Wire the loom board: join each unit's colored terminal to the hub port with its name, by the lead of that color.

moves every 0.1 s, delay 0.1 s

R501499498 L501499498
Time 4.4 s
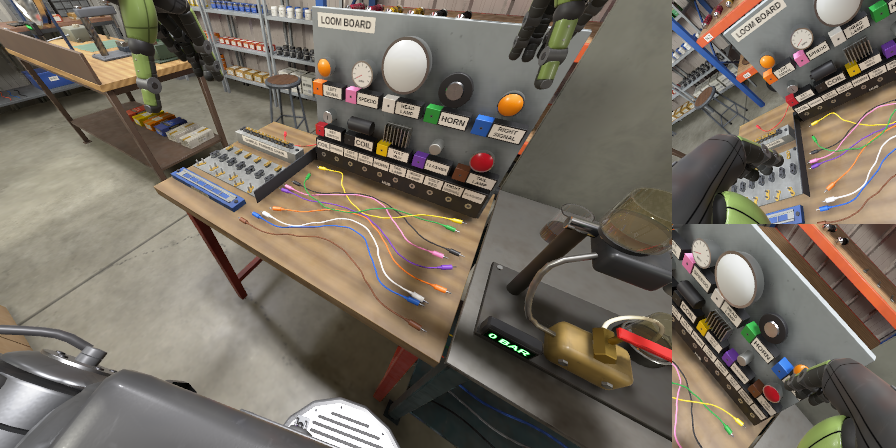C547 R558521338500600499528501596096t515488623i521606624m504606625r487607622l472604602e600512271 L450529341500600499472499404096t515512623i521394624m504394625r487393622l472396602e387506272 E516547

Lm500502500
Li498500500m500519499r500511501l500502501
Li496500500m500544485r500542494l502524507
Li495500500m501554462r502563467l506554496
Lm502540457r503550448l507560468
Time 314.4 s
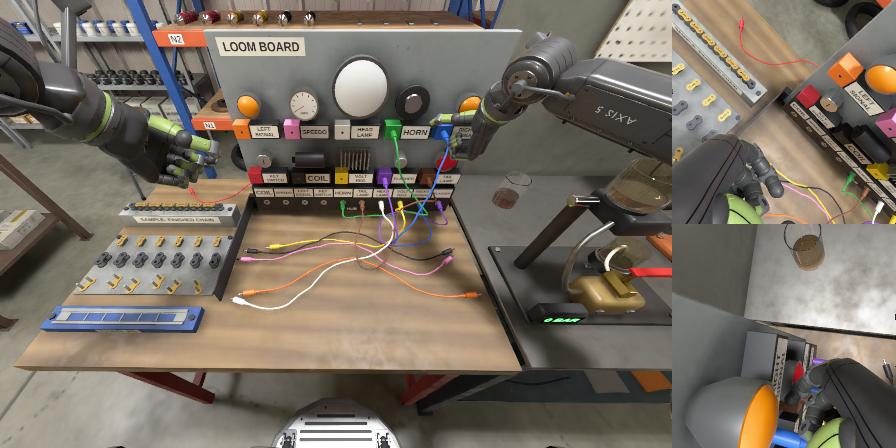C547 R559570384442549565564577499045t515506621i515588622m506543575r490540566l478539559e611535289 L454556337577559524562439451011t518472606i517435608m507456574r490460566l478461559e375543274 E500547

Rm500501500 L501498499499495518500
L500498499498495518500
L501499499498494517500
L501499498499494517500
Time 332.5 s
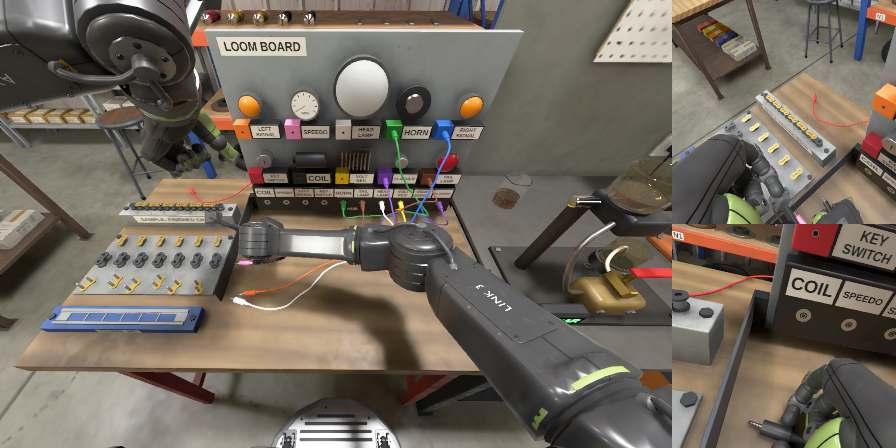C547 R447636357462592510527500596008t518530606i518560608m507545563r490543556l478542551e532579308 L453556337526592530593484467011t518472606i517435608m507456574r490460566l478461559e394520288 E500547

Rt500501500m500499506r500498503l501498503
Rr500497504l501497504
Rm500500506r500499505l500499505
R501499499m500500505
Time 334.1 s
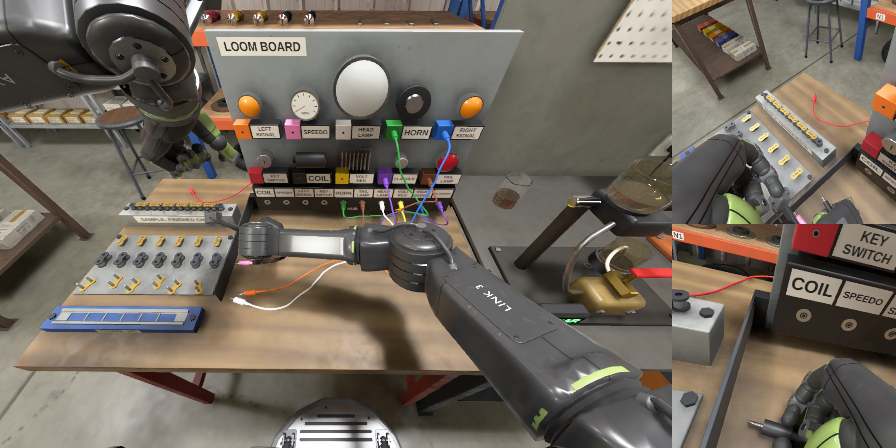C547 R447636357462592510527500596002t518534606i519558607m507543573r490541565l479539559e532579308 L453556337526592530593484467011t518472606i517435608m507456574r490460566l478461559e394520288 E500547

Rt500505498m500500497r500500497
Rt500505498i501494498m500500497r500500497l501501497
R501500499m500500497
Rt500506498m500500497r499500497l500500498
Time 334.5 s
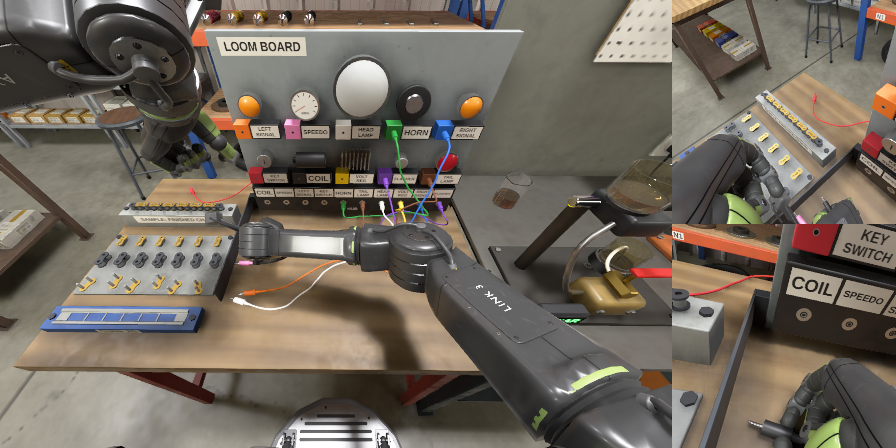C547 R447636357462592510527500596000t518535606i519556607m507543569r491541561l479540555e532580308 L453556337526592530593484467011t518472606i517435608m507456574r490460566l478461559e394520288 E500547

Ri501494497m500500497r499500497l500500498
hold
Rm500500497r500501497l500501498
hold
hold
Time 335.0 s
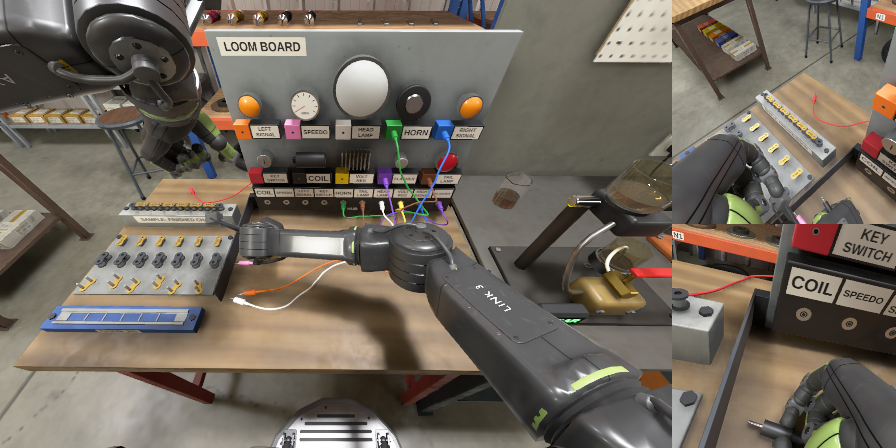C547 R447636357462592510527500596000t518535606i519556607m507543564r490541557l479541552e532580308 L453556337526592530593484467011t518472606i517435608m507456574r490460566l478461559e394520288 E500547

R501492498m500501498r500501499l500501499
R501483498t501510495i502490495m500501499r500502499
R501476499500501501500t502515492i503486492
R501474499499503503500i502486491m500501500
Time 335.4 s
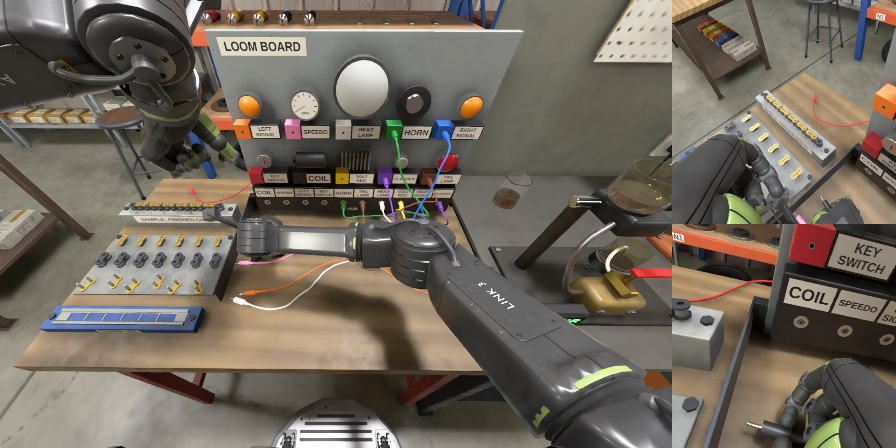C547 R447630357462592510527500596000t518535606i520556608m507544563r490543556l478542551e533577309 L453556337526592530593484467011t518472606i517435608m507456574r490460566l478461559e394520288 E500547

R501478499497507507500t502516492i502485491
R501485500495511510500
R501490501495512512500e502499501
R501492501495512512500e502496502
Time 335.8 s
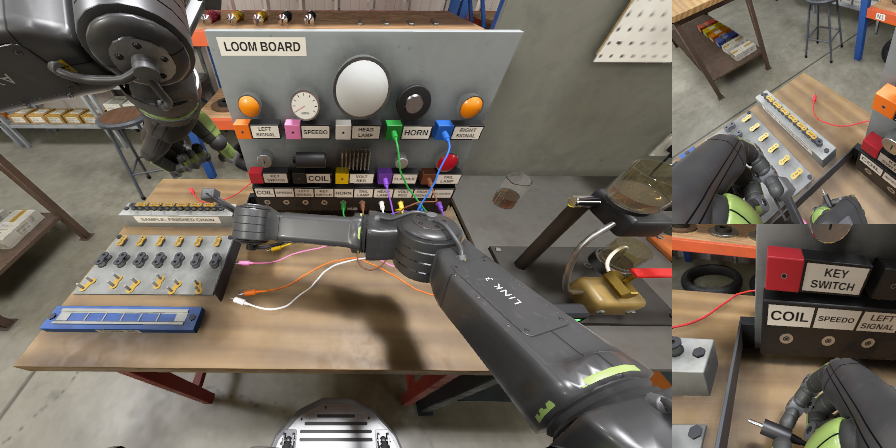C547 R446624357452587511540511591000t518535606i518556608m507545563r490543556l478542551e535575310 L453556337526592530593484467011t518472606i517435608m507456574r490460566l478461559e394520288 E500547

R500493501494513512500e500497501
R500494500494513512500e500497501
R500496500495513512500e500497501
R501497501495512512500
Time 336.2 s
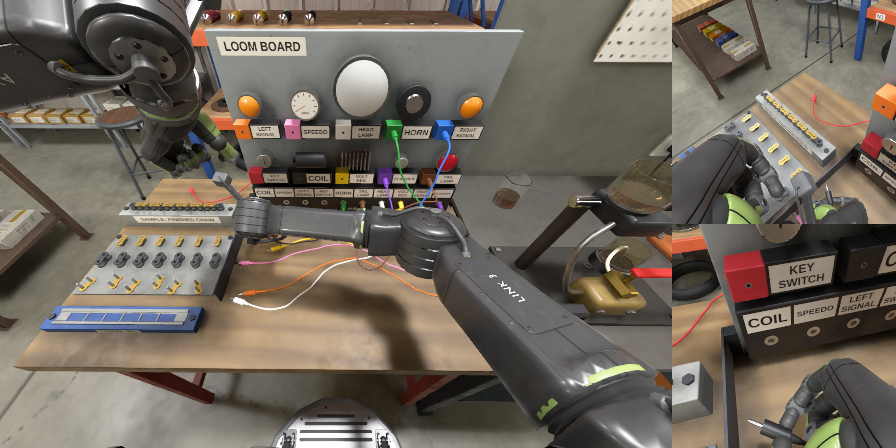C547 R445621358439578515553526581000t518535606i518556608m507545563r490543556l478542551e535574311 L453556337526592530593484467011t518472606i517435608m507456574r490460566l478461559e394520288 E500547

R501498501494512512500
R500499501494513512500e500503499
R500500501495513512500e501500500
R500500501495512512500
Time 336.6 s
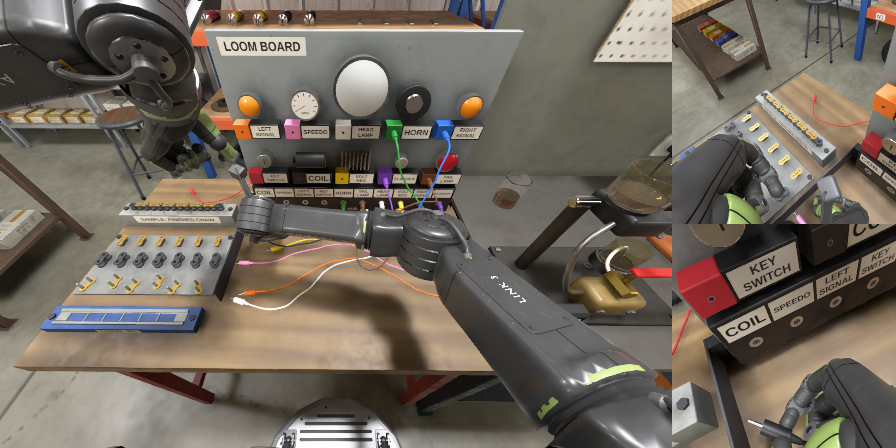C547 R444621359430568521561543567000t518535606i518556608m507545563r490543556l478542551e536575311 L453556337526592530593484467011t518472606i517435608m507456574r490460566l478461559e394520288 E500547

R501502502495512512500e501502500
R500502502495513512500e500499500
R500501502494513512500
R500501503494512512500
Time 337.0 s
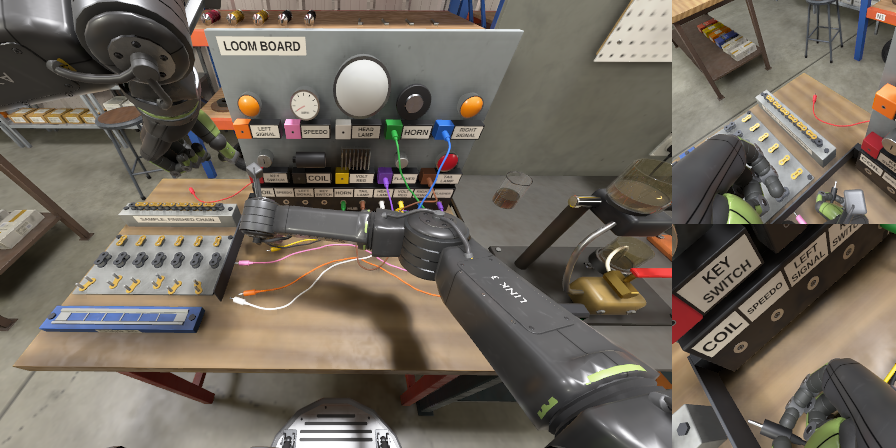C547 R444621361423557530563559550000t518535606i518556608m507545563r490543556l478542551e537576311 L453556337526592530593484467011t518472606i517435608m507456574r490460566l478461559e394520288 E500547

R500503504495512512500e500504498
R500503503495513512500e499501499
R500502504495513512500
R500503505494513512500
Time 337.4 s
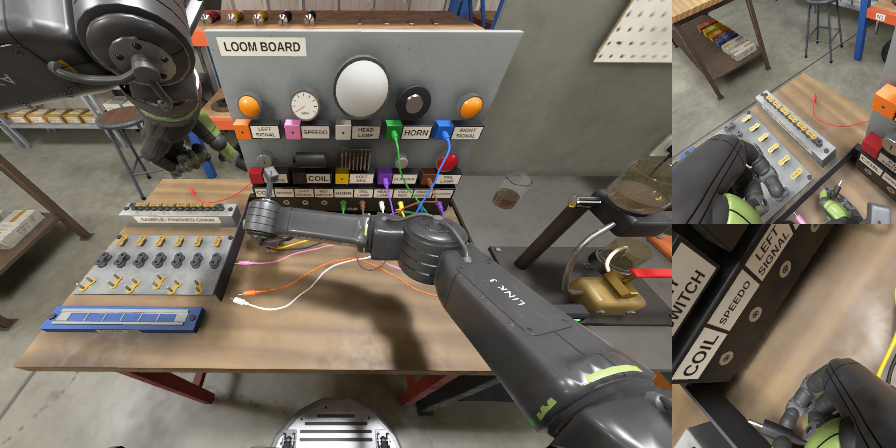C547 R443623363421545541559573533000t518535606i518556608m507545563r490543556l478542551e537578310 L453556337526592530593484467011t518472606i517435608m507456574r490460566l478461559e394520288 E500547

R500502505494512512500e498502499
R500502505495512513500e499497501
R501501507495513512500
R501502507494513512500
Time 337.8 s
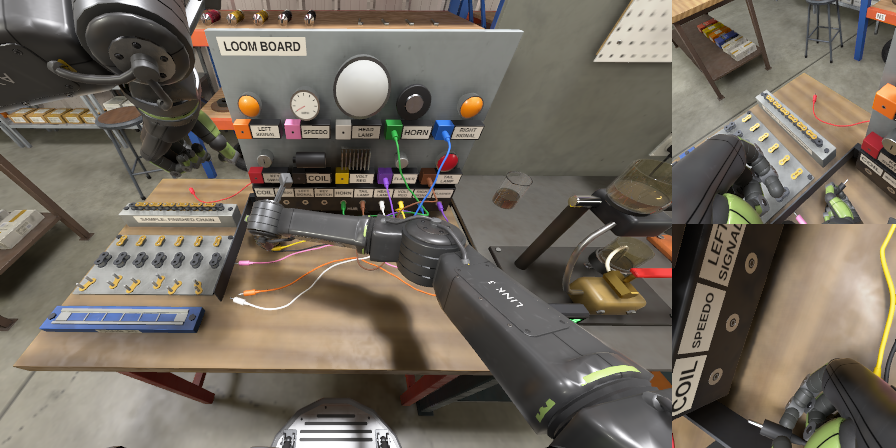C547 R443624367423535553550585516000t518535606i518556608m507545563r490543556l478542551e536579310 L453556337526592530593484467011t518472606i517435608m507456574r490460566l478461559e394520288 E500547

R500502507495512512500e496503498
R501501508496511510500e496499499
R501499508496509508500e495498499
R500499508497506507500
